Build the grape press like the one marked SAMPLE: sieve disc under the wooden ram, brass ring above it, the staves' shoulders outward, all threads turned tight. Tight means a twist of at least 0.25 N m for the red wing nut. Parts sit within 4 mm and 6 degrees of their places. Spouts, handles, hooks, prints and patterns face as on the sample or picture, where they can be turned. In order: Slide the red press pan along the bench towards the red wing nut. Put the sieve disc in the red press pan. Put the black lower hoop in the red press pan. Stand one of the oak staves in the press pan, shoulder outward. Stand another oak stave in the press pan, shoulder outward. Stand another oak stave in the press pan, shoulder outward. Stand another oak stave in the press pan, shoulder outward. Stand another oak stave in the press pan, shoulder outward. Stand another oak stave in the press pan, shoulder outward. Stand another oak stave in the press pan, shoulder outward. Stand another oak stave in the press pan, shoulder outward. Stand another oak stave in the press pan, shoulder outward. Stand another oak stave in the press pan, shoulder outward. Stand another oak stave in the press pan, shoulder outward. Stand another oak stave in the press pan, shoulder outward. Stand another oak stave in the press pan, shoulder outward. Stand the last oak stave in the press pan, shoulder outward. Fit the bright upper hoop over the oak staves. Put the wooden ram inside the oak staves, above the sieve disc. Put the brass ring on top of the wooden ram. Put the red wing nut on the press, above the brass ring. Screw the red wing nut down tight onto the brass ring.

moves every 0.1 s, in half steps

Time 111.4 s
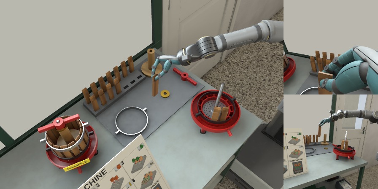C553 R501690410445567449432500573001t513531605i521545606m506546606e622661429

hold
hold
hold
hold
hold
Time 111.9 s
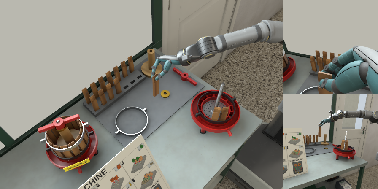C553 R500690411446567449432500573001t513531605i521545606m506545605e622661429

hold
R516500491500512500500
R536502483500528500500
R560502473501546499500
R574504471501558499500
R582502470500566500500
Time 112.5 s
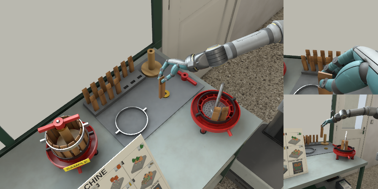C553 R508691408436567462449501586001t513531605i521545606m506545605e629651421

R584502470501570501500
R583502468501570501500m499494498
R583502468501570499500
R582502467500570500500
R583504466499570499500
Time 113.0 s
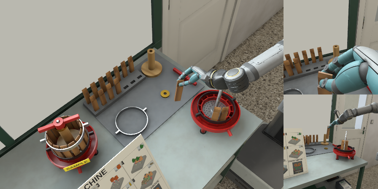C553 R526691403425566498498500600001t513531605i521545606m506545606e633646408

R582506464501570499500
R580506465500570497500
R579506467500570497500
R576508467500568497500
R570520469500562497500
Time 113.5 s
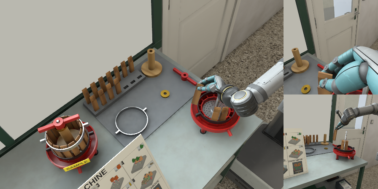C553 R543692397434566535547501588001t513531605i521545606m505545606e629651398

R559534472500552497500
R543552479499534499500
R527560485
R514548492
hold
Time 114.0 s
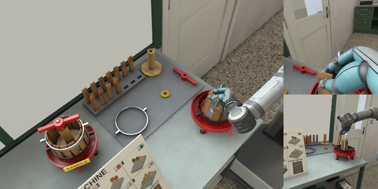C553 R553702394444567550567500574001t513531605i521545606m505545606e625657394

hold
hold
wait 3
R500500503
hold
hold
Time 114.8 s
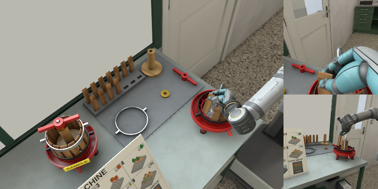C553 R553703394445567550567500574001t513531605i521545606m505545606e625657394

hold
R502500496499508493500
R506504492498514486500
R505514490498514486500
R504522493497508491500e492520486
R502526496e497510489
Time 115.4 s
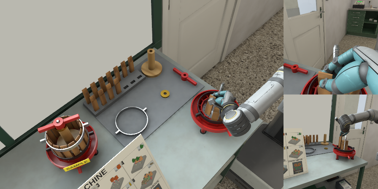C553 R554705393453571552572496570001t513531605i521545606m505545606e622662392

R502524496
R499524496
R497522494
R496514496
hold
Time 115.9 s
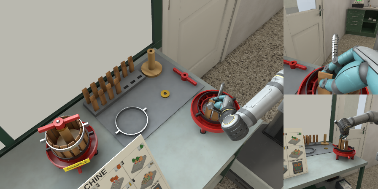C553 R554710391453571552572497569001t513531605i521545606m505545606e622664390

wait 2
R500500500
R500504500
R501506499
R501510499
R500512500
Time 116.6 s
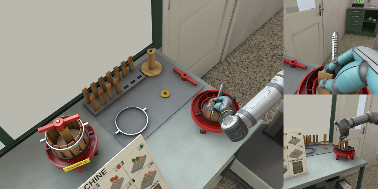C553 R554711391453571552572497569001t513531605i521545606m505545606e621664390

R500512500
R499512501
R500512500
R500514500
R500514500
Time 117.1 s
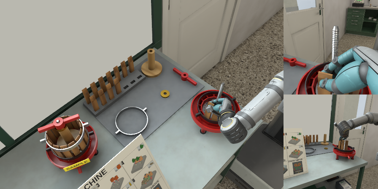C553 R554714391453571552572497569001t513531605i521545606m505545606e621665390

R500512500
hold
hold
hold
R500502500t501509497i498496498m499495497
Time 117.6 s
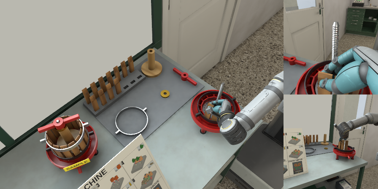C553 R554716391453571552572497569001t513531605i521545606m505545606e621666390

Rt500503499i499499499m500498499
R501504501t500499500i500501500m500501500
Rt500499500i501501500m500502500
R499502501t500498500i500502500m500502500
R499496501t500498500i500502500m500503500
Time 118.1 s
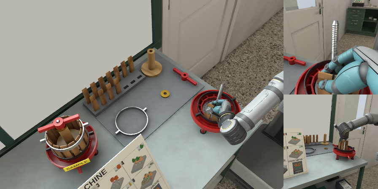C553 R554716391453571552572497569005t513529605i521547606m505547606e621666390

R500468500t500495500i500507500m500506500
R503436497500496500500t500490500i500511500m500511500
R519422482499482499500t500492500i499511500
R538432464497464497500i499507500
R558454445496446496500
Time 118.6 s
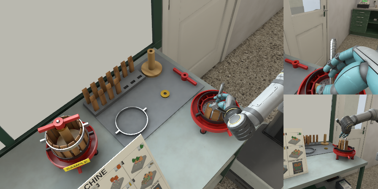C553 R556705389449572547565497576026t513520605i520559606m505558606e625658391

R570470431496436496500
R576480426495432494500
R574482424496430493500
R574484427496428493500
R573484426497428491500
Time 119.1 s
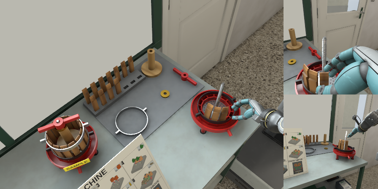C553 R571700372436575515520498598027t513519605i520560606m505559606e644641396

R573484426497428491500
R571482424499430490500
R570482426499430490500
R570482426500430492500
R569484427500428492500
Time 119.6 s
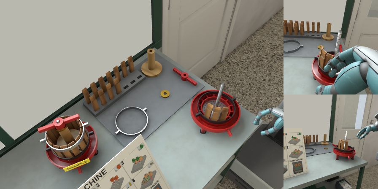C553 R588697355442579481467499595027t513519605i520560606m505559606e663633402

R564484428502430493500
R553486439502442493500
R541490453503456494500
R523494472502474496500
hold
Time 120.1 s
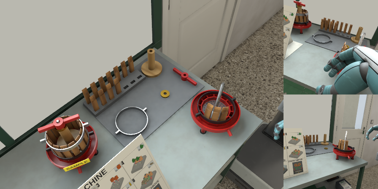C553 R600694342457582462433499574027t513519605i520560606m505559606e676631406

R500498497
hold
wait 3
R496500501
hold
hold
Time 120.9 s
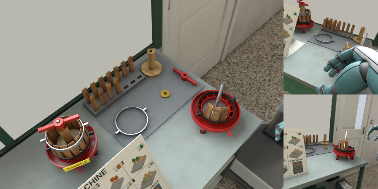C553 R600694342458582461432500573027t513519605i520560606m505559606e676631406

R497500500
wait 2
B500498500
B500492500
B500484500
B500475500
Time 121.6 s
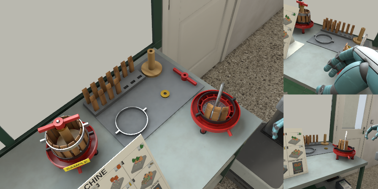C553 R597694344458582461432500573027t513519605i520560606m505559606e674631408

B500466500
B500457500
B500450500
B500443500
B500437500
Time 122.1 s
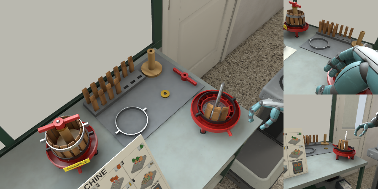C553 R581694362458582461432500573027t513519605i520560606m505559606e659631424

B500432501
B500428501
B500425500
B500423500
B501422500
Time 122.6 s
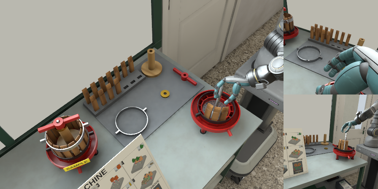C553 R556694388458582461431500573027t513519605i520560606m505559606e635631450

B501422501
B500423500
B500426500
B500430500
B500434500
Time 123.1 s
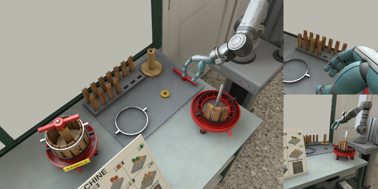C553 R531694415458582461431500573027t513519605i520560606m505559606e609631477

B500439500
B500445500
B500453501
B500461501
B500469500
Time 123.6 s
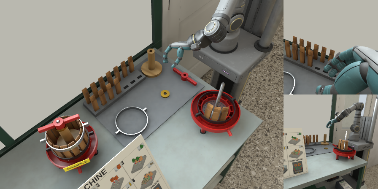C553 R514694433458582461431500573027t513519605i520560606m505559606e592631496

B500478500
B500487500
hold
hold
hold
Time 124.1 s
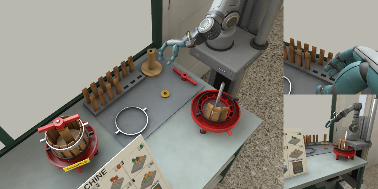C553 R511694436458582461431500573027t513519605i520560606m505559606e587631501

hold
hold
R497500500
R487500495499500499500
R468502486495500494500
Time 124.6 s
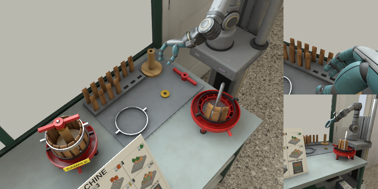C553 R511694435459582460431500573027t513519605i520560606m505559606e587631500

R437504477489500491500
R405512469486500488500
R372522469485500490500e405518463
R346536477486502491500e394530452
R329552488e391542443
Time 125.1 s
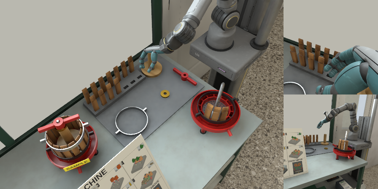C553 R487698429465581453432513573027t513519605i520560606m505559606e571634494

R322564503499504501500e391556440
R327572515505502506500e400566441
R344572524511500512500e414570444
R371564526512498513500e432566451
R400552523514498515500e450556462
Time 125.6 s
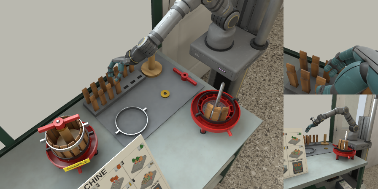C553 R453713432461582458433506574027t513519605i520560606m505559606e550647482

R433536516511498512500e467542471
R462520509507498507500e484524483
R484508504503498503500
hold
hold
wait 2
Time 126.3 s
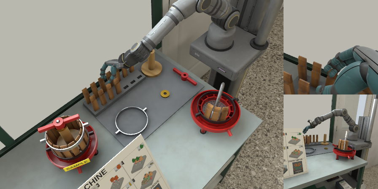C553 R447717434458582461432500573027t513519605i520560606m505559606e546653478

hold
R503498500
hold
hold
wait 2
R499522501
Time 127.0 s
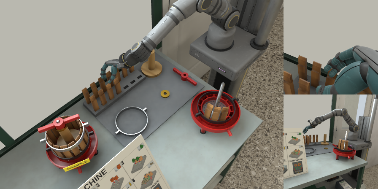C553 R447717434458582461432500573027t513519605i520560606m505559606e546653478

R499540501
R499542501
hold
hold
hold
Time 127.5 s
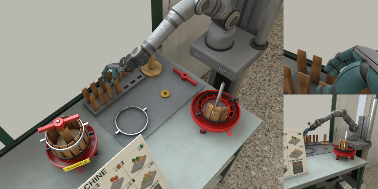C553 R447723434458582461432500573027t513519605i520560606m505559606e545655477

R500514500t500505500i500496500m500496500
R500528500t500507500i500494500m500494500
R500540500i500493500m500494500
R501538501501502499500t500506500i500493500m500494500
R501526501t500505500i500493500m500494500
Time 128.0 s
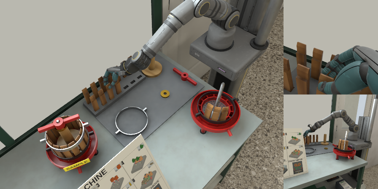C553 R447729434458582461432500573012t513527605i520551606m505551606e544657475

Rt500505499i500493499m500494499
R500502500t500506499i500493499m500493499
Rt500505500i500494500m500494500
Rt500501500i499499500m500499500
Rt500505498i499498498m500499498
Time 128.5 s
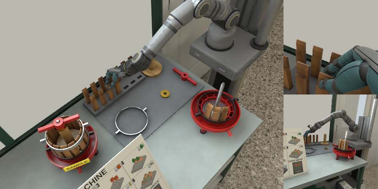C553 R447730434458582461432500573003t513530605i520545606m506546606e543657475

Rt501510496i498496497m499497497
Rt501512495i499496497m499495497
Rt501510496
R499496501t501510497i499494498m500494498
R499480501
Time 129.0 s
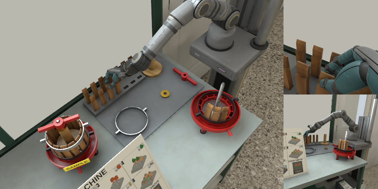C553 R447730434458582462432500573002t513531604i520546605m505546605e543657475

R499462501499500501500
R499440501
R499424501
R500410500
R500398500
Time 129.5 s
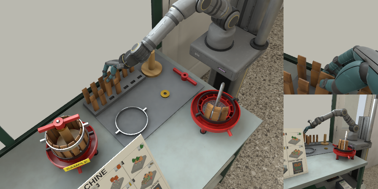C553 R447715434458582461432500574002t513531604i520545605m506546605e545653478

R500384500
R500374500
R499386501
R500408500
R499446501
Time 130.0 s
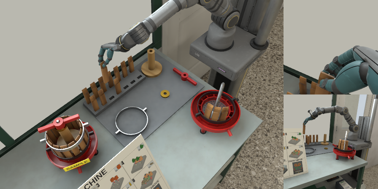C553 R447692434458582461432500573002t513531604i520545605m506546605e548649482

R500474500
hold
hold
hold
B500504500
B500517500
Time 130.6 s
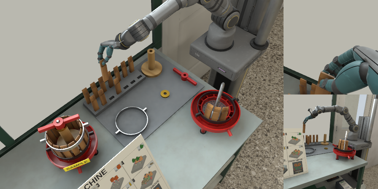C553 R447690433458582461432500573002t513531604i520545605m506546605e548648482

B500533499
B500547499
B499550499
B499544499
B500529499
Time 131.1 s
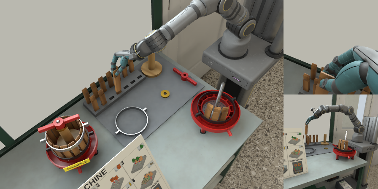C553 R463690418458582461432500574002t513531604i520545605m506546605e562648468

hold
hold
hold
hold
hold
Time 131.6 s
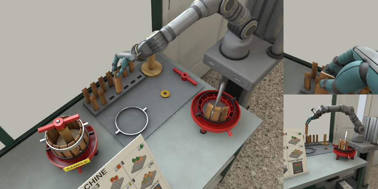C553 R463690417458582461432500574002t513531604i520545605m506546605e564648466

hold
hold
R524490494
R554480485
R593464476500502500500
R618454474500504500500
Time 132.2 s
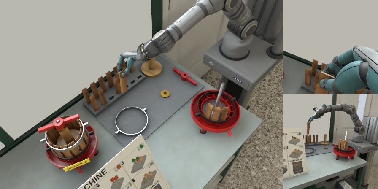C553 R470688415458582461433500574002t513531604i520545605m506546605e569644467

R635446471
R642442470500504500500
R647442469501504499500
R647442469500506497500
R648442470
